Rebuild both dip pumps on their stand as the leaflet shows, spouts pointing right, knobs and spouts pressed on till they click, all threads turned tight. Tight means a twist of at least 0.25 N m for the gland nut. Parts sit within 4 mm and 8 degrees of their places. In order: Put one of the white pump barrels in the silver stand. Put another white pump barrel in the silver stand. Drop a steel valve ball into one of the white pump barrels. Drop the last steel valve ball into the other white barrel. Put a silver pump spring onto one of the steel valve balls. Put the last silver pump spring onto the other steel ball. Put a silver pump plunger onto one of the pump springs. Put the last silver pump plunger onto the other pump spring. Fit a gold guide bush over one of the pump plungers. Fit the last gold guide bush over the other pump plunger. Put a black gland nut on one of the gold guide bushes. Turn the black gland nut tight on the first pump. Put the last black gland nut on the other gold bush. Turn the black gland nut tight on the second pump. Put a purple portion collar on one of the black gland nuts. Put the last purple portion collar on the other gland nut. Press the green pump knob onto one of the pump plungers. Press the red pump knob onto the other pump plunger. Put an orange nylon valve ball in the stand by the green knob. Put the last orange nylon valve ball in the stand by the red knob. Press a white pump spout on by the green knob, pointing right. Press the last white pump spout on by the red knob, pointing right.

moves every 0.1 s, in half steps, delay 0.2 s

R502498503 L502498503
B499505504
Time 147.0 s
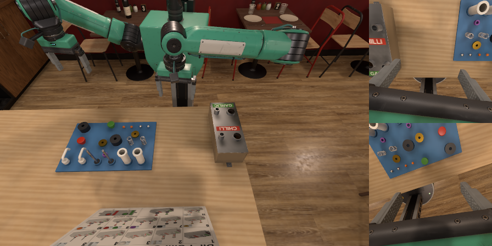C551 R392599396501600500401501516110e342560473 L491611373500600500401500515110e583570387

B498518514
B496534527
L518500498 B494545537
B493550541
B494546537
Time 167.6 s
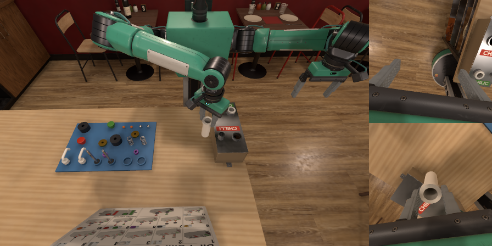C551 R526626354499600500425499566040e444561396 L617611372500600500400500501110e669591441

R606500519e600512494
R599508518e594518495
R581518516e578522496
R557524512e559522496
R530526507e536520497
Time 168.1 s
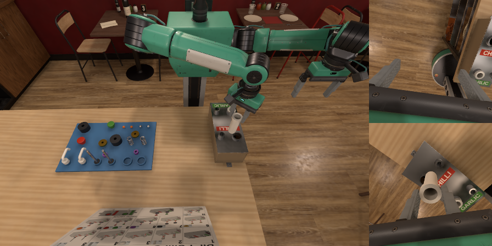C551 R553628358499600500425499566040e468564395 L617611372500600500400500501110e669590441

R514524503
R502514503
hold
hold
hold
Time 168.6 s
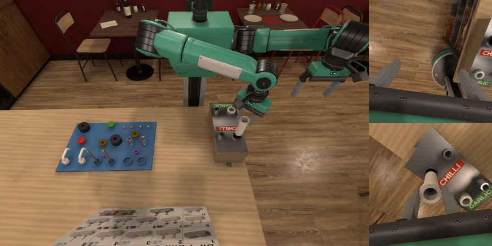C551 R557633359500600500425500566040e472566395 L616611372500600500400500501110e669591441

hold
hold
R497498502
hold
hold
R497498502
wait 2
R497514502
R497528499
R497532499
R498526501
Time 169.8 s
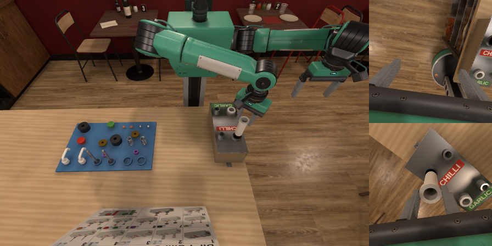C551 R557635359499600500425500566040e472568394 L617611373500600500400500501110e669591441

R498514504
hold
hold
hold
R497516502
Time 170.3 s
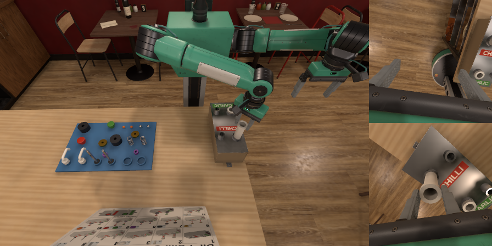C551 R557640358500600500425500566040e472569393 L617611373500600500400500501110e669591441

R497538502
R497564502
R495584503
R491602501e508546483
R487590499501500502490e506538487
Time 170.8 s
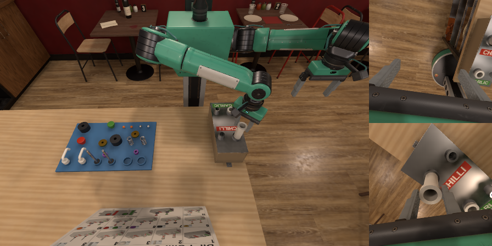C551 R558647359500600499424501566040e472573391 L617611374500600500400500501110e669591441

R494530501500500500490
R496502505497500499490
hold
R497496502
hold
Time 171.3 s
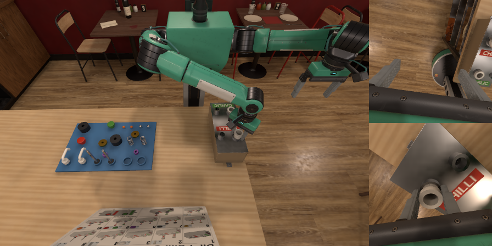C551 R557659359500600499424500565040e472578390 L617611373500600500400500501110e669591441

hold
hold
R497482502
R497462502
R497438502
R495422503
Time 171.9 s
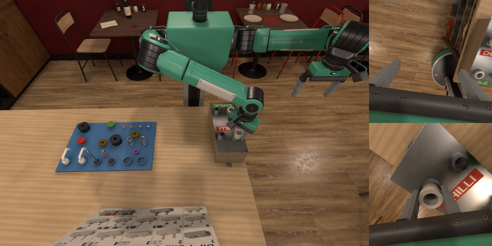C551 R557657359500600500424500565040e472576390 L617611372500600500400500501110e669591441

R495412503
R495416503e506464517
R497432502
R499452503
R499476503
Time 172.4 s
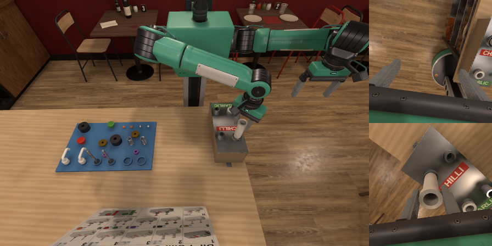C551 R556637359500600500424500566039e471567394 L616611372500600500400500501110e669591441

hold
hold
hold
R498510501502500496500
R497522499505500492500
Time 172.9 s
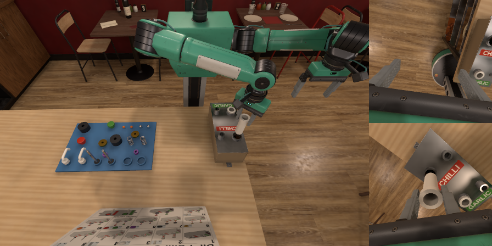C551 R556633359500600500424500565039e471566394 L617611372500600500400500501110e669591441

R497518499
R496506500
hold
hold
hold
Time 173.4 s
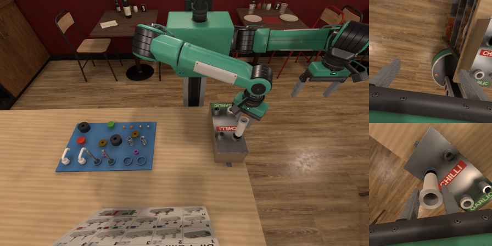C551 R556636358503600502424501565039e469569393 L617611372500600500400500501110e669591441

hold
R498514501 L497498502
R498528504
R498532504
R498524504
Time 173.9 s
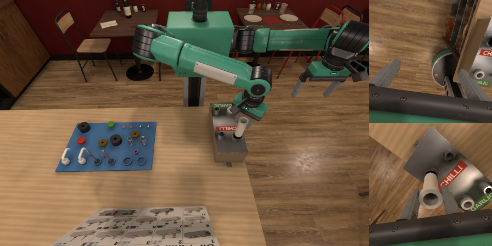C551 R556639358503600502424501566039e470570392 L616611373500600500400500501110e669591441

R498514504
hold
R498498501
hold
R497500502
R497512502
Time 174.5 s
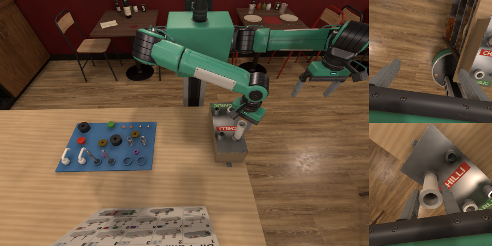C551 R556643358503600502424501565039e470572391 L617611373500600500400500501110e669591441

R497530502
R498552501
R498566501
R498558501e508530490
R498542504e507522493
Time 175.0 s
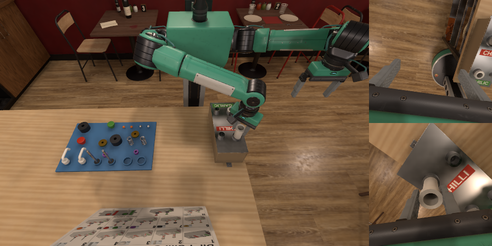C551 R556653358503600502424501565039e470577390 L617611373500600500400500501110e669591441

R498518504e503510498
Re504506500
R498498501
hold
R498498501500500500514
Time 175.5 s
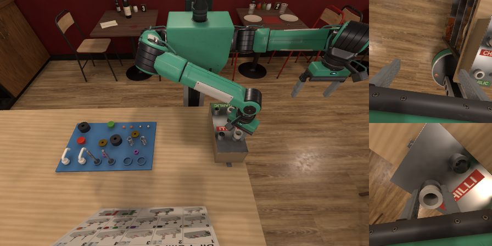C551 R556659358503600502424501565039e471579389 L617611373500600500400500501110e669591441

hold
hold
hold
R498496504
R498482504
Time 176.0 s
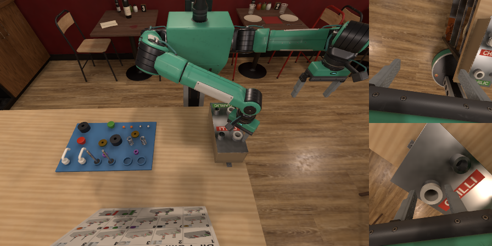C551 R556659358503600502424501565053e471579389 L617611373500600500400500501110e669591441

R493464504
R470450509
R441446518
R413460526
R399478530500500500479e408466511
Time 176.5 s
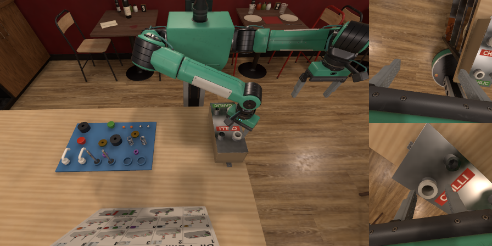C551 R551651360503600502424501565053e464573390 L617611373499600500400499501110e669591441

R394494534e405472514
R392502535499502503500
R392508535
R392512535
R392516535e407498525
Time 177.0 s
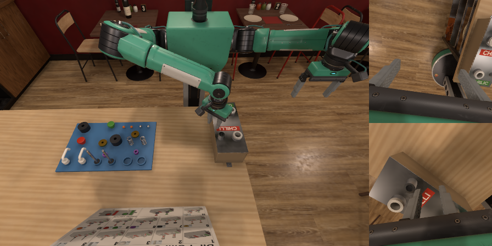C551 R524649368502600501425501566032e438566394 L617611373499600500400499501110e669591441

R394518534e410498530
R394520534499500503500
R395522533
R395524533
R395526533e412518544
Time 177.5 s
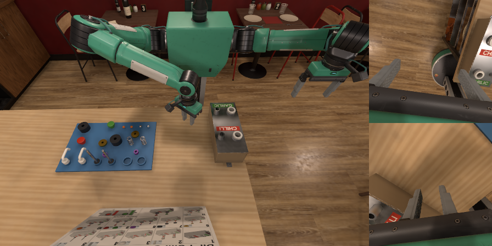C551 R497654377502600500425501566032e413566403 L617611373499600500400499501110e669591441

R395528533e417518548
R395530533499500503500e417522552
R398534533e416536555
R401536531e410560556
R408538530e413572557
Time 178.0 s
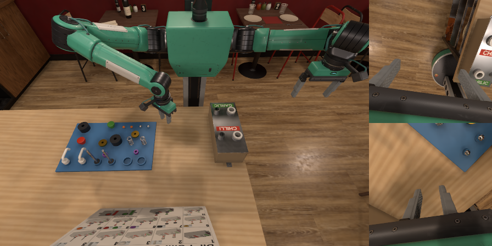C551 R470662385501600500425501566032e390572417 L616611373500600500400500501110e669591442

R415538527e425576557
R431538522e445558548
R448534516e464538537
R469528510499500503500e478530518
R484522508e488526507
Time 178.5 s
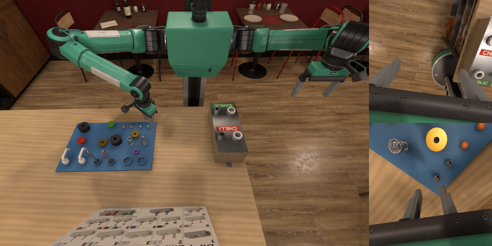C551 R451672391501600500425501566032e372588431 L616611373500600500400500501110e669591441

R493512504
hold
hold
hold
hold
hold
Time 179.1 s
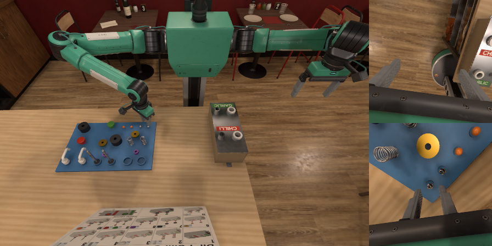C551 R448675392500600500425500566032e370592432 L616611373500600500400500501110e669591441

hold
R503500501
hold
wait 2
R499514503
R501530502
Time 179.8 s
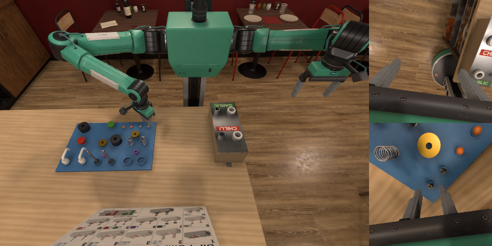C551 R449675392500600500425500566032e371592432 L616611373500600500400500501110e669591441

R501540502
R501540502
R499526503
R499512503
hold
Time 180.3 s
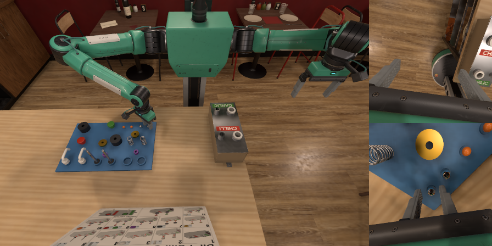C551 R449684392500600500425499566032e372595429 L616611372500600500400500501110e669591441

hold
R500498500500500500467
hold
hold
hold
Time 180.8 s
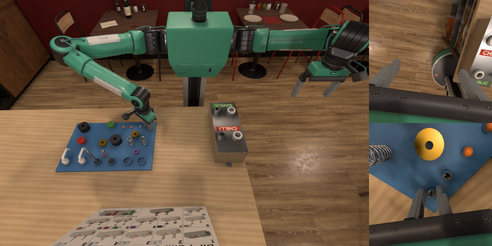C551 R449685392500600500425499566014e372596429 L616611373500600500400500501110e669591441

R499496503
R499480503
R504462502
R525440503e512468490
R553426505e529456470
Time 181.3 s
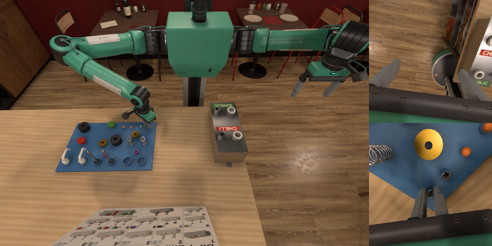C551 R449681392500600500425500566013e371594430 L616611372500600500400500501110e669591441

R578426508e548452449
R594436507e564452436
R603446506e579450430
R606454507e587454431
R607458509e591460434
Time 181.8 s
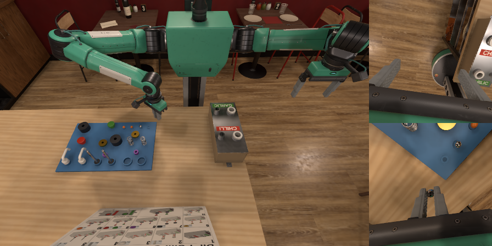C551 R470664392499600500425499566013e385582417 L616611372500600500400500501110e669591441

R610460509e596464438
R611466508e601468444
R611468508e606472450
R611470508e607476456
R611472508e606482462
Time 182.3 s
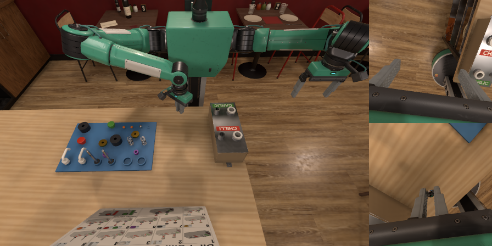C551 R499654394499600500425499566013e411572401 L616611373500600500400500501110e669591441

R611476508e609486467
R611478508e608490473
R613482507e609494479
R611486508e611498485
R609490508e606504488
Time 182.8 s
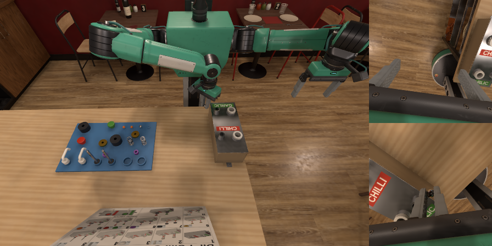C551 R529648395499600500425499566013e440567394 L617611373500600500400500501110e669591441

R601494507e599508492
R584504506e583510497
R567510505
R542514502
R523514502
